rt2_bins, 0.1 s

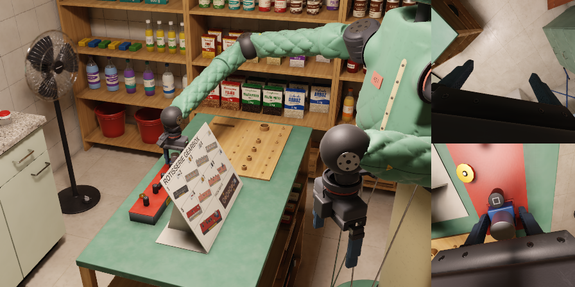R 759 -470 63, 0 0 -100, 79 -61 0, 60. L 694 581 486, 0 0 -100, 0 100 0, 110. Base. Camera 1138 1199 1135, -27 -82 -50, -94 33 -3

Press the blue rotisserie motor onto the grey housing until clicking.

0 127 128 128 128 128 128 117 128 128 128 128 128 128 0 128 128 128
